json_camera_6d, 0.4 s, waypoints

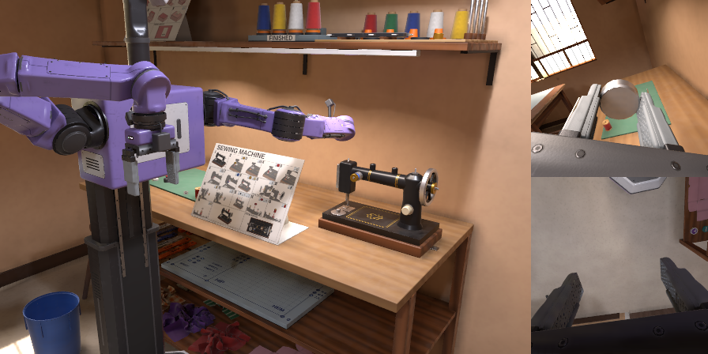R -240 14 956, 0 96 29, 63 -22 74, 94. L 116 -210 1706, -77 -18 61, 55 29 78, 45. Base. Camera 1445, 1 -96 -29
{"right": {"position": [-0.240, 0.014, 0.956], "rotation": [-0.775, -0.184, 0.605, 0.632, -0.219, 0.743], "gripper": 0.094}, "left": {"position": [0.116, -0.210, 1.706], "rotation": [0.317, -0.940, 0.122, 0.553, 0.288, 0.782], "gripper": 0.045}, "base": [0.000, 0.000, 0.000]}

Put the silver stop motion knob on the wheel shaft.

{"right": {"position": [-0.240, 0.014, 0.956], "rotation": [-0.775, -0.185, 0.604, 0.632, -0.219, 0.743], "gripper": 0.094}, "left": {"position": [0.117, -0.210, 1.705], "rotation": [0.319, -0.940, 0.120, 0.553, 0.288, 0.782], "gripper": 0.035}, "base": [0.123, 0.000, 0.000]}
